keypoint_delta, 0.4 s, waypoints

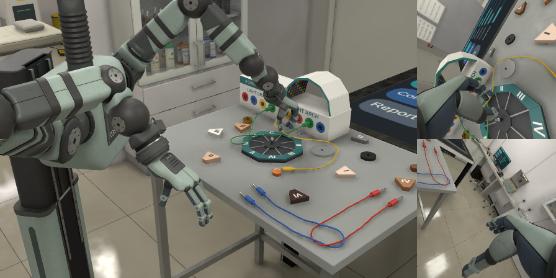R -60 518 741, 0 100 0, 88 0 -48, 81, tips 13 -10 103, 18 89 104, 3 90 105, -11 90 102. L 217 622 1315, -9 99 8, -81 -2 -59, 23, tips 13 -22 104, 20 -57 105, 5 -57 105, -8 -34 55. Base. Camera 718, -1 45 89, 100 3 0

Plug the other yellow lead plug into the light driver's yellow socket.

R500500500500500499500500499 L497500457516501471492500503t500500500i500500500m501500500r500500500 B500500500
